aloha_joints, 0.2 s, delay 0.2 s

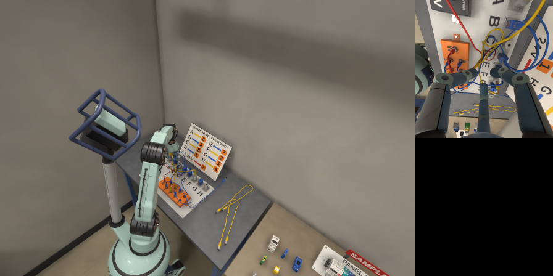R joints -38 14 94 -11 68 63, 385 267 196, 3 -9 -100, 93 -36 6, 28, tips 0 -22 146, 19 11 147, -19 11 147. Torso joints 262. Base. Camera -208 -497 1191, 60 48 -64, 67 -74 7
[-0.664, 0.247, 1.635, -0.192, 1.182, 1.105, 0.20, 0.000, -0.022, 0.146, 0.019, 0.011, 0.147, -0.019, 0.011, 0.147, 0.262, 0.000, 0.000, 0.000]

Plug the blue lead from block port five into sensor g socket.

[-0.531, 0.150, 1.769, 0.011, 0.978, 1.340, 0.19, 0.000, -0.022, 0.146, 0.019, 0.011, 0.147, -0.018, 0.011, 0.147, 0.262, 0.000, 0.000, 0.000]
